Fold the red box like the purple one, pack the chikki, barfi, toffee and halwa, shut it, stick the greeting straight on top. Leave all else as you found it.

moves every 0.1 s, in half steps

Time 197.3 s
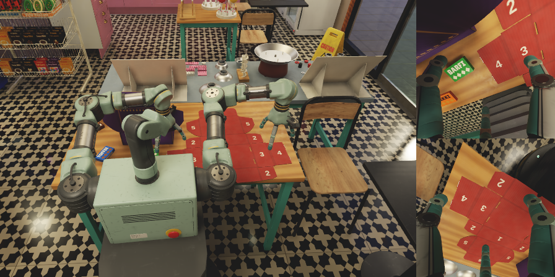C542 R576702479500600500401500489142t500418647i571541647m429541647e507657479 L453715485500600500599500511142t500582647i571459647m429459647e386659465

R498496499 L499498497
B499497500
B497490500
R501498496 L499496497 B493480500
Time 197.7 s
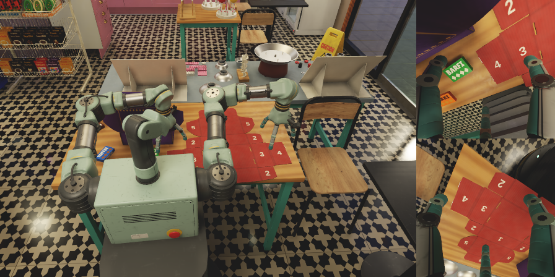C542 R577702479500600500401500489142t500418647i571541647m429541647e509657478 L455715485501600499599500511142t500582647i571459647m429459647e388659465

B490470500
B487460500
B484452500
B481446501
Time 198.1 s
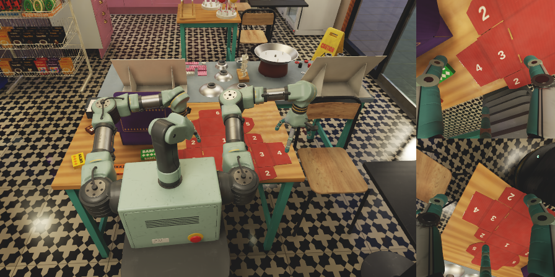C542 R596702475500600500401500489142t500418647i571541647m429541647e525657475 L474715481500600499599500511142t500582647i571459647m429459647e404659462

B480441501
B479437500
B478434500
B478434500
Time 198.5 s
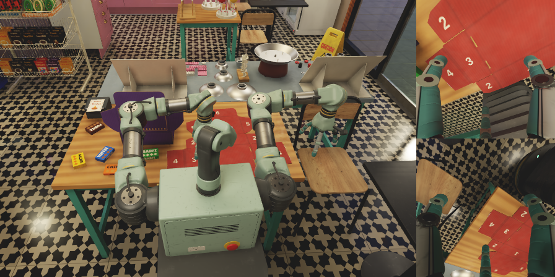C542 R620702470500600500401500489142t500418647i571541647m429541647e552657469 L497715476500600499599500511142t500582647i571459647m429459647e431659456

B479436500
B480439500
B481443501
B483449501
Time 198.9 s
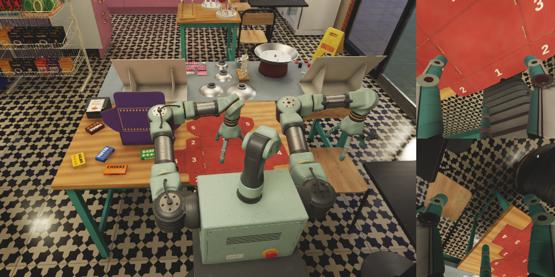C542 R649702464500600500401500488142t500418647i571541647m429541647e578657464 L527715470500600499599500512142t500582647i571459647m429459647e457659450

B485457500
B488465500
B492475500
B495485500
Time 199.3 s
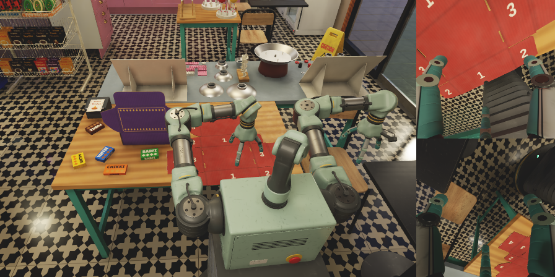C542 R664702461500600500401500488142t500418647i571541647m429541647e593657460 L541714467500600500599500512142t500582647i571459647m429459647e472659447

hold
hold
hold
hold
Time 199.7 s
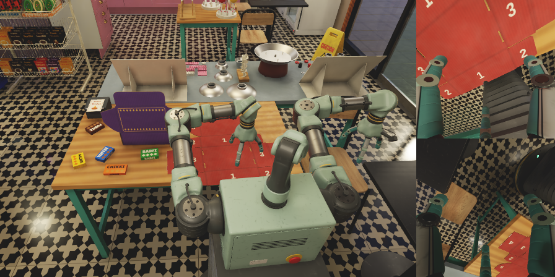C542 R663702461500600500401500488142t500418647i571541647m429541647e595657460 L541715467500600499599500512142t500582647i571459647m429459647e474659446

hold
hold
hold
hold
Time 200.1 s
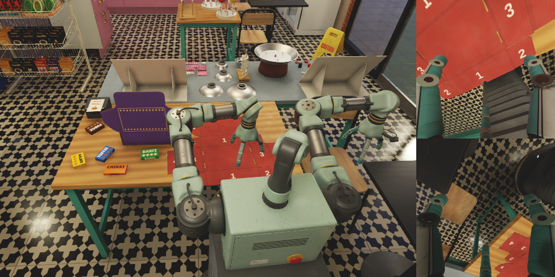C542 R664702461500600500401500488142t500418647i571541647m429541647e595657460 L542715467500600499599500512142t500582647i571459647m429459647e475659446

R497496498 L497498498
hold
hold
hold
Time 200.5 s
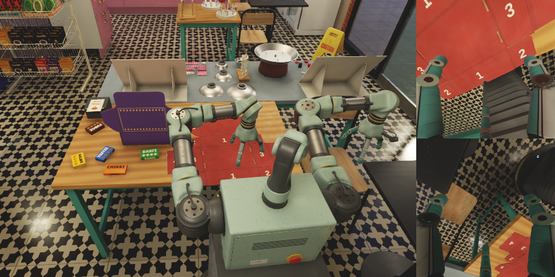C542 R664702461500600500401500488142t500418647i571541647m429541647e595657460 L542715467500600499599500512142t500582647i571459647m429459647e474659446

hold
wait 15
R499494497
R501492498499502497500
R504488498499504494500
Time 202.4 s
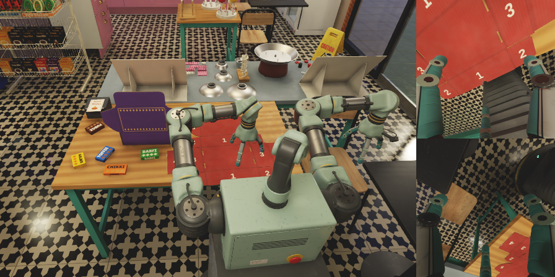C542 R664702461500600500401500489142t500418647i571541647m429541647e596657460 L542715467500600499599500512142t500582647i571459647m429459647e474659446

R506484499497506493500
R508480498498508492500
R510476500497510491500e501518503
R513474499496512488500e505522503
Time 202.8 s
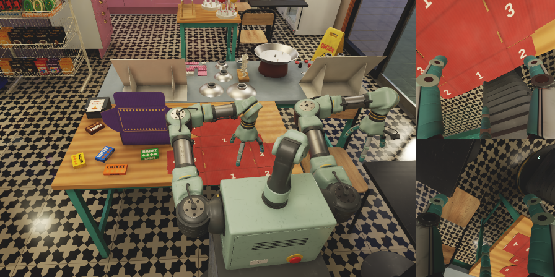C542 R666699461505600498400505493142t500418647i571541647m429541647e595658460 L542715467500600499599500512142t500582647i571459647m429459647e474659446

R513470502496514488500e505522503
R513466502496516485500e505524503
R512460503495516482500
R511458505496518481500
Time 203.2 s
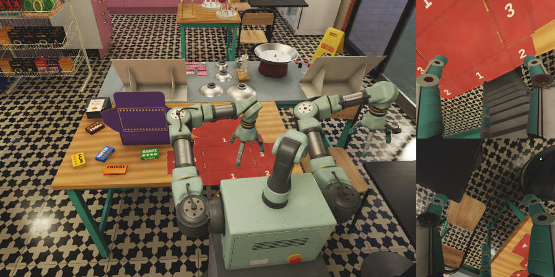C542 R669693462514599494401514502142t500418647i571541647m429541647e596661461 L542715467500600499599500512142t500582647i571459647m429459647e474659446

R510456507496520478500
R509452508497520476500e501530503
R508450510496520473500e505534503
R504448512497522472500e508538503
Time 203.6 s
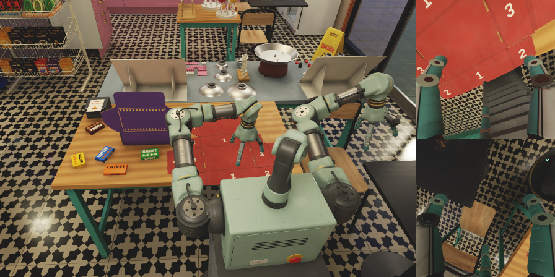C542 R671686463525596490404527513142t500418647i571541647m429541647e596665461 L542715467500600499599500512142t500582647i571459647m429459647e474659446

R500448514497524469500e503536502
R495446518498524467500e502536501
R488444521499524463500e502538501
R482446526500524461500e504540501
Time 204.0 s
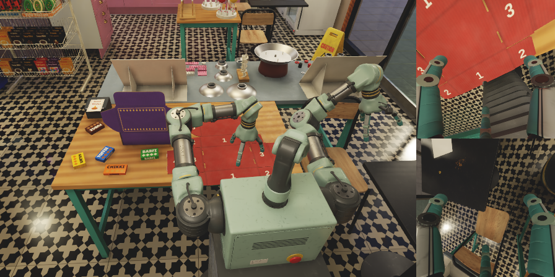C542 R671676467544588482416548527142t500418647i571541647m429541647e597671462 L542715467500600500599500512142t500582647i571459647m429459647e474659446

R475450529501524460500e503544499
R470452533502524458500e499544497
R464456536504522455500e501542498
R456460540504520452500e501548496
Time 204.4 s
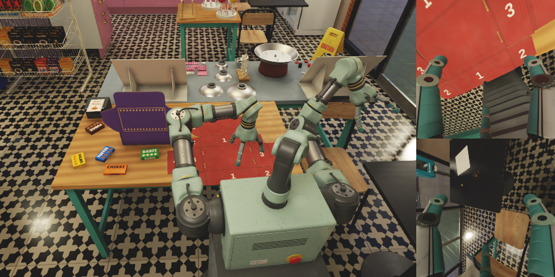C542 R667667473563574475437567539142t500418647i571541647m429541647e597679461 L542715467500600499599500512142t500582647i571459647m429459647e474659446

R449466543506518448500e503550495
R444472544505516446500e502550494
R439474543502514443500e503548492
R435476543497510440500e501548491
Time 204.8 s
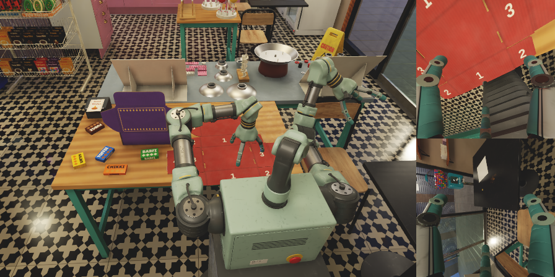C542 R658661481581550469467582547142t500418647i571541647m429541647e597688460 L542715467500600499599500512142t500582647i571459647m429459647e475659446

R430478542492506437500
R423482542488502432500
R416488542488500429500
R411496541490498426500
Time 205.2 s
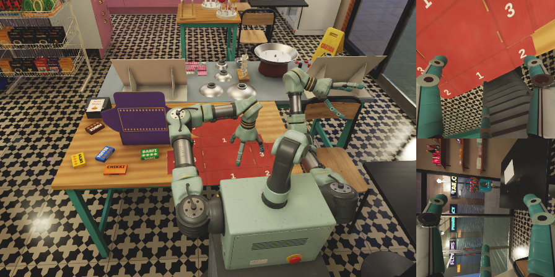C542 R645657490593510465506591542142t500418647i571541647m429541647e597697458 L542715467500600499599500512142t500582647i571459647m429459647e475659446

R415500537497496423500
R427500530509492419500
R445498523523488416500
R464494517534482414500
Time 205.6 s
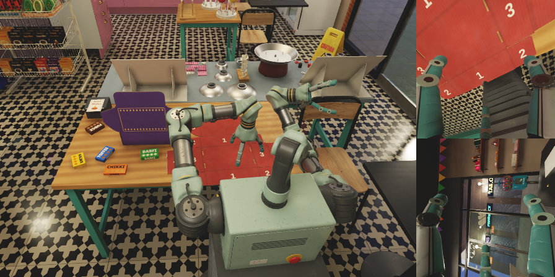C542 R630656496588465468547575546142t500418647i571541647m429541647e603705455 L541715467500600499599500512142t500582647i571459647m429459647e475659446

R478498514538476412500
R485504512537468409500
R483510508531466405500e574504483
R465502495516474390500e585506475
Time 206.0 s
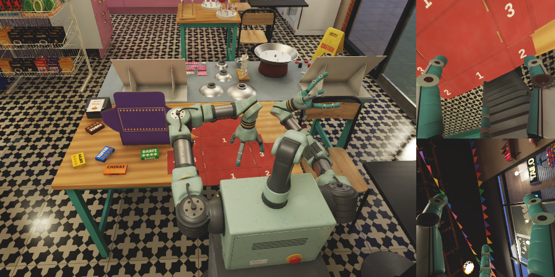C542 R626656499562428469567527569142t500418647i571541647m429541647e618707453 L542715467500600500599500512142t500582647i571459647m429459647e474659446

R427492482500496379500e592502471
R394494474491522381500e592496468
R375508474492542391500e578494471
R371530480498552400500e568492471
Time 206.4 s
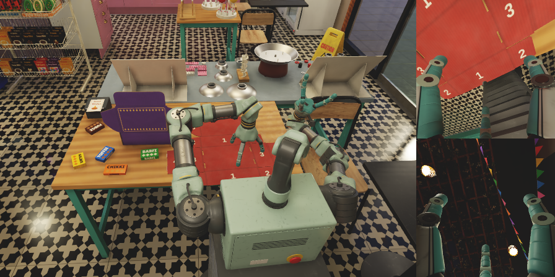C542 R612655496505405470572482567142t500418647i571541647m429541647e635707447 L542715467500600499599500512142t500582647i571459647m429459647e474659446

R371556487506556402500e561486474
R365582488521560401500e552480480
R363594485542556403500
R368588481562544412500
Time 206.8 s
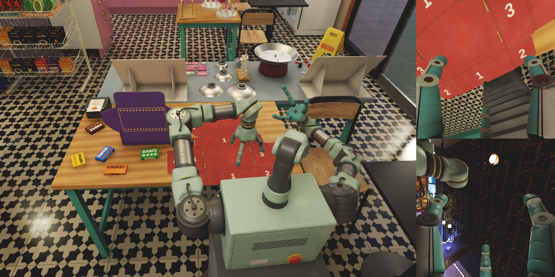C542 R583670494433430474561429534142t500418647i571541647m429541647e646704442 L542715467500600499599500512142t500582647i571459647m429459647e474659446

R380574477575528425500
R395562477581516437500
R413558482584508444500
R431556492585502449500
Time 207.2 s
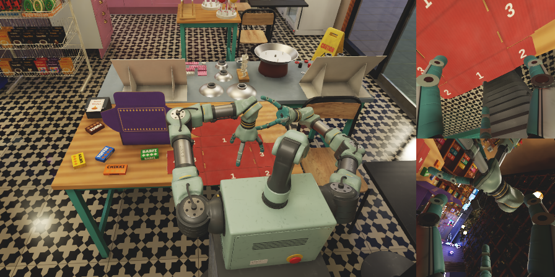C542 R563685490409480463527405486142t500418647i571541647m429541647e644695447 L542715467500600499599500512142t500582647i571459647m429459647e474659446

R447554503584498451500
R461552515583496452500e468444529
R473546525583494452500e469448525
R486542534582492454500e471450521
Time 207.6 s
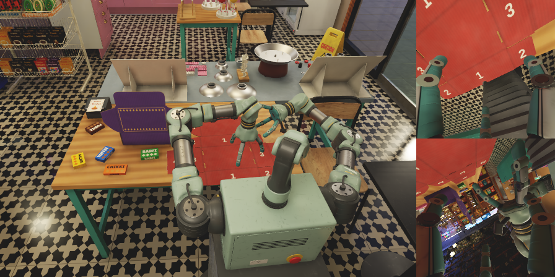C542 R555697493411527464501421438142t500418647i571541647m429541647e640685451 L542715467500600499599500512142t500582647i571459647m429459647e474659446

R495532543578490456500e470450519
R507526551575488457500e473448515
R513516555572486457500e472446517
R521508558568486457500e474448514
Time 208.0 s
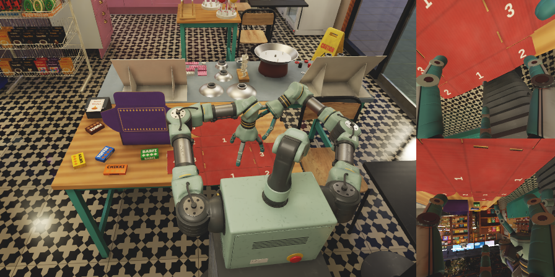C542 R556703503425564480491460409142t500418647i571541647m429541647e636675454 L542715467500600500599500512142t500582647i571459647m429459647e474659447

R528500558564486456500e475450512
R535490555554488452500
R545488547543492447500
R555494533526502448500
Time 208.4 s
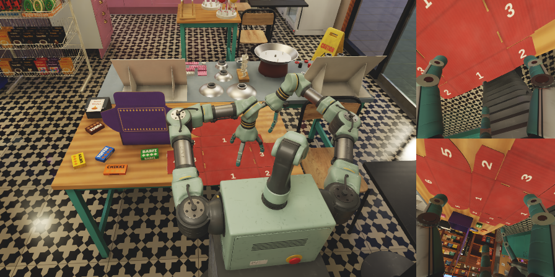C542 R563704514449586501493497400142t500418647i571541647m429541647e632665455 L542715467500600499599500512142t500582647i571459647m429459647e475659446

R559500513510510453500
R558504500497516462500
R554502491491520467500
R551500489487522472500e486466500
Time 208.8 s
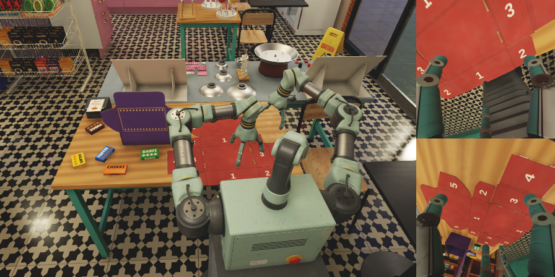C542 R575705516473596506485502401142t500418647i571541647m429541647e631657454 L542715467500600499599500512142t500582647i571459647m429459647e475659446

R547498488490522476500e488468499
R544496489491520477500
R541496489493518478500
R537494489493516481500
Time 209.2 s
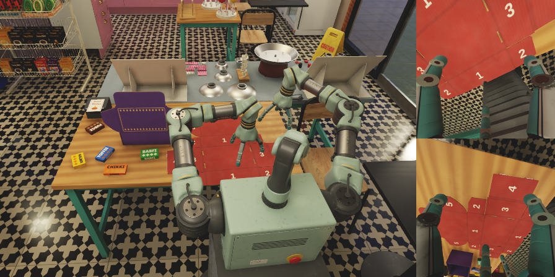C542 R583705515486599503474500403142t500418647i571541647m429541647e630652453 L542715467500600499599500512142t500582647i571459647m429459647e475659446

R531492490494514484500
R528492490495512487500
R523492491498510489500
R517492492498510492500
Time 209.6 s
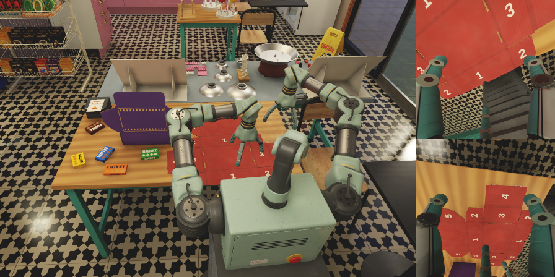C542 R590704513496600501465499406142t500418647i571541647m429541647e630649453 L542715467500600499599500512142t500582647i571459647m429459647e475659446

R512496493
R508496496498504496500
R502496497499502497500
hold
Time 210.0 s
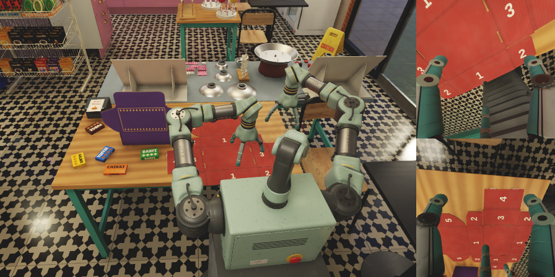C542 R592704513500600500462500408142t500418647i571541647m429541647e630648453 L542715467500600499599500512142t500582647i571459647m429459647e474659446

hold
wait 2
R498496496
R497494493
hold
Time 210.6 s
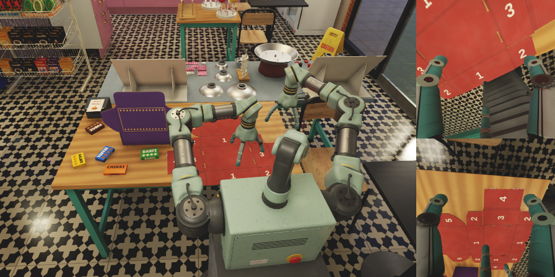C542 R592703513500600500461500408142t500418647i571541647m429541647e630648453 L542715467500600499599500512142t500582647i571459647m429459647e474659446

hold
hold
R497498498t500501500i499500500m501500500 L497498498500498500500t500499500i499501500m501500500
R485506497t500509500i492496500m508496500 L492500502500488500500t500491500i492505500m508505500
R472514498t500512500i490494500m510494500 L484502506500474500500t500488500i490506500m510506500
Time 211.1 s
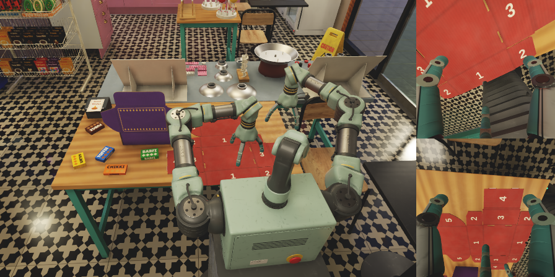C542 R592704513500600500461500408142t500421647i568540647m432540647e630648453 L541715467500600499599500514142t500579647i568461647m432460647e474659446

R465518498t500511500i491494500m509494500 L476504510497464501500t500489500i490505500m510506500
R462518499t500508499i491495499m509495499 L469504513497456501500t500492500i491505500m509505500
R462520499t500506500i491495500m509495500 L465506515497450501500t500494500i490505500m510506500
R460522499t500505500i491495500m509495500 L464506517497444501500t500495500i490506500m510505500
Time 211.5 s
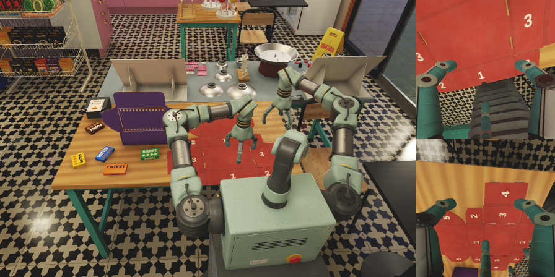C542 R585708513500600500461500408113t500434647i555532647m445532647e626650455 L537716469500600498592501539113t500566647i555468647m445468647e471661446

R460522499t500506500i490494500m510494500 L464508517497442501500t500495500i491506500m509505500
R457524500t500507500i490494500m510494500 L462508517497442501500t500493500i490506500m510506500
R455524499t500508500i490494500m510494500 L462508517497442501500t500492500i490506500m510506500
R455524499t500508500i490494497m510494497 L462508517497442501500t500492500i490506498m510506498
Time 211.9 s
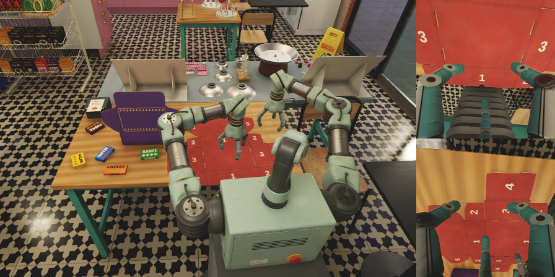C542 R578712513500600500461500408090t500442647i544525647m456525647e621653457 L530718473501600496572502570090t500558647i543475647m457475647e466664445

R453524497t500508500i490494494m510494494 L462508517497440501500t500492500i490506493m510506493
R455524499t500508500i490494490m510494490 L464508517497440501500t500492500i490506489m510506489e479530495
R454526500t500509500i490494489m510494489 L463508519496440499500t500492499i490505488m510506488e482528495
R457526500t500512493i496498494m504498494e453516512 L464508517496442499500t500489494i496502494m504502494e481524497
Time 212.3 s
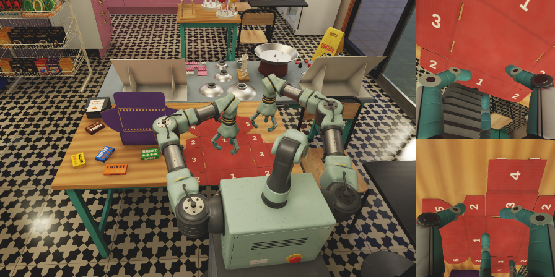C542 R570717513500600500461500408065t500451647i532518639m468518639e615656459 L524719476502600494545504589065t500549647i531482638m469482638e462668444

R455528499t500512490i497498496m503498496 L462508517497442501500t500488490i497501496m503502496e482522495
R455520499t500512487 L463504519497442501500t500488488
R455526499t500510496i494496496m506496496 L463510516497440501500t500491495i496502498m503502498
R455526499t500498501i499500499m501500499 L463510516497440501500t500492500i489507495m511506495
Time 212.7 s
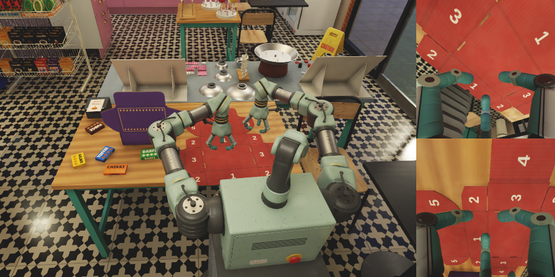C542 R561723514500600500461500408045t500469635i526515632m474515633e607659460 L517722480505600493504507600047t500532635i526484632m473485632e458672443

R457524500t500499499m499501500 L462506517498440499500t500502502i501500500m500499500
R458526498t500502497i499500500m501500500 L463506519498442499500t500501496m497498501
R458526498t500508497i491495496m509495496 L464508517499442497500
R460528499t500499501i501501501m499501501 L464508517499442497500t500499497
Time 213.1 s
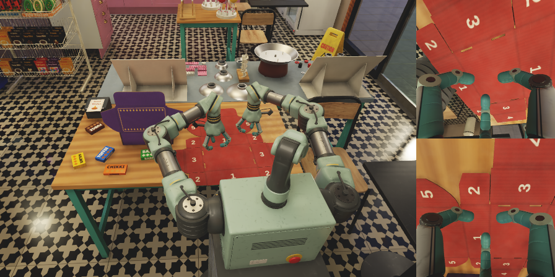C542 R553728514500600500461500408039t500471634i523514631m477514631e600663461 L510723484508599494467508594045t500532633i526485632m474485632e453676441

R462532499t500498499 L464508517499440497500
R468536498i506503502 L464508517498440496500
R472538498 L464508517499442497500
R475540498m499500500 L463508516499442497500
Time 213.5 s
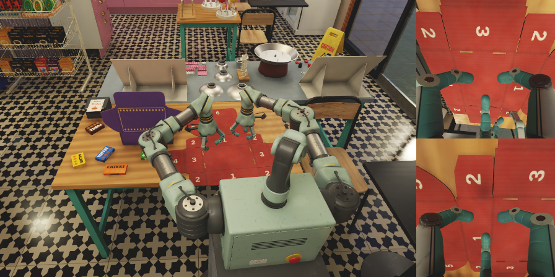C542 R547735514500600500461500408046t500469633i526515633m474516633e593667461 L503725487512599497435510575046t500531633i527484632m473484632e449680438

R478536500 L464506517501442496500
R482532498 L464508517501440496500
R489524498 L464508517499440497500
R496520495 L465508515499440497500e491532489
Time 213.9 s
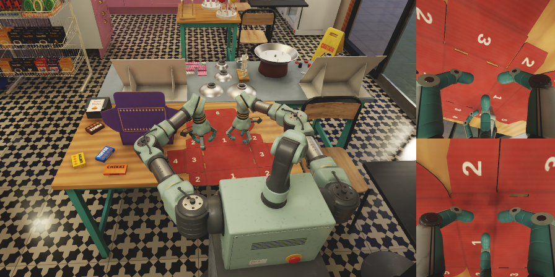C542 R543740515500600500461500408046t500469633i527515632m473515633e588672461 L497727490515599502415512550046t500531633i527484632m473484632e445684436

R502516497 L464508517499442497500
R502514497 L466514518499442497500
R502514497 L464524521499444497500
R501512496 L464534521499448497500
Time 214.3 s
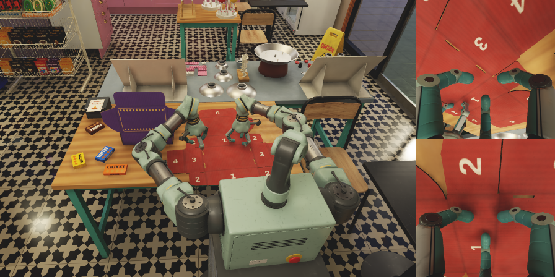C542 R543744515500600500461500408046t500469633i527515632m473515633e588674461 L490730495515599507402514511046t500531633i527484632m473484632e443689434

R502512497 L467540521501460498500e496520492
R502510497 L473540518501470498500
R502514497 L480540515501482498500
R502518497 L487538513
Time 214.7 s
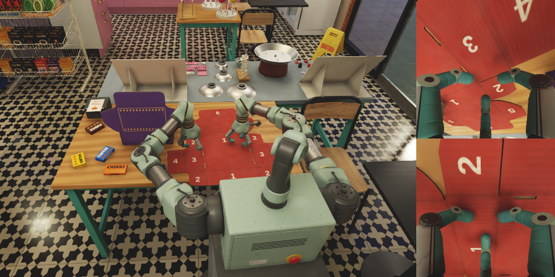C542 R543745515500600500461500408046t500469632i527516632m474515632e587675461 L484738498515598510402516490046t500531633i527484632m473484632e442693432

L493526507500498500500
Rt500502501i496498500m503498500 L498512503
Rt500504499i493496498m506496498
Rt500505499i492495497m508495497
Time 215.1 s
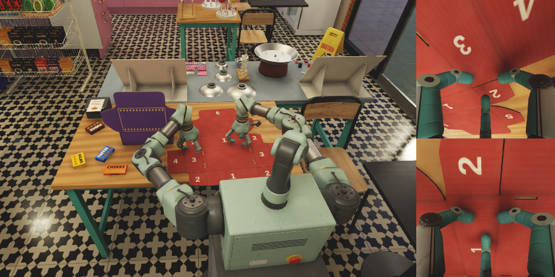C542 R543745515500600501461501408044t500470632i526515631m475515631e587675461 L483741499515598510402516489046t500531633i527484632m473484632e443695432

Ri495497499m505497499
Rt500502501i500500501m500499501
Rt500500502i503501502m497501502
Rt500499503i504502503m496502503 L502494497
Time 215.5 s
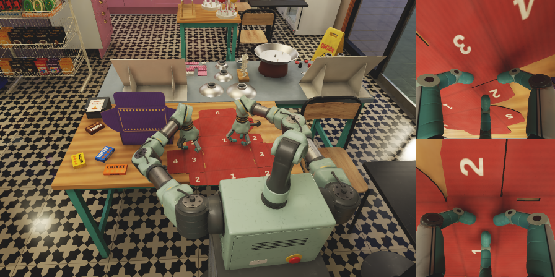C542 R543746516500600501461501408033t500473629i520512629m480511629e587675461 L483742500515598510402516489046t500531633i527484632m473484632e443695432

Rt500498503i505503503m495503503 L502494497
Rm495503503 L502494497
Rt500497502m495503503
Ri504503503
hold
Ri504503503
R502512489m495503503
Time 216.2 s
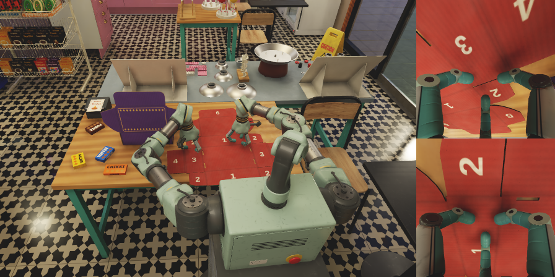C542 R543746515500600501461501408036t500472630i522512629m478512630e587675461 L483741499515598510402516489046t500531633i527484632m473484632e442695432

R505506486
R511502481
R518502474
R524504468t500499502
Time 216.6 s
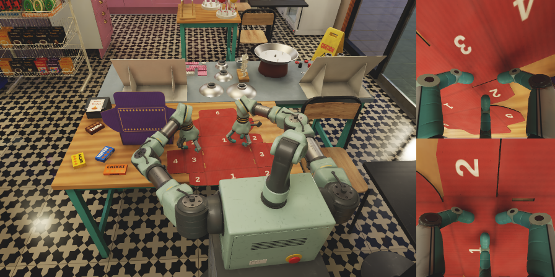C542 R544745514500600501461501408041t500470631i524514631m475513631e591674461 L483741499515598510402516489046t500531633i527484632m473484632e442695431

R526506469t500500501m500502501
R522508474t500501501i501500501m501501501
R513512485t500501500
R507516493
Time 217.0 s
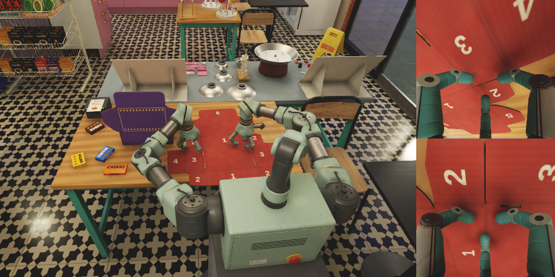C542 R547745510500600501461501408041t500471631i523514631m475514631e598673462 L483741499515598510402516489046t500531633i527484632m473484632e442695431

Rt500500501
Rt500499501i502501501m500501501
hold
Ri502501502
hold
Rm499501502 L499498502503500499500
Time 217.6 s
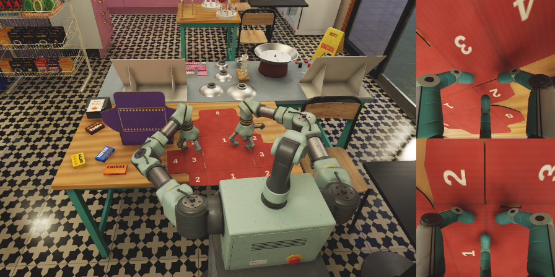C542 R547746510500600501461501408041t500471631i524514630m475514630e598674462 L483741499515598510402516489046t500531633i527484632m473484632e443695432

L493498507512500496500
L485502514523502491500
Ri503501502 L479504520533504486500
L479508520535504485500
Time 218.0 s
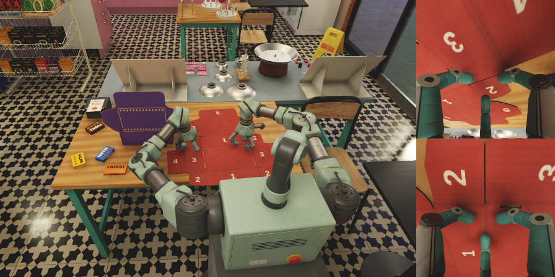C542 R547746510500600501461501408041t500471631i524514630m475514630e597674462 L481741501518597519402520491046t500531633i527484632m473484632e439699427

L488512514524502490500
L498514506
L506510502
L509504501
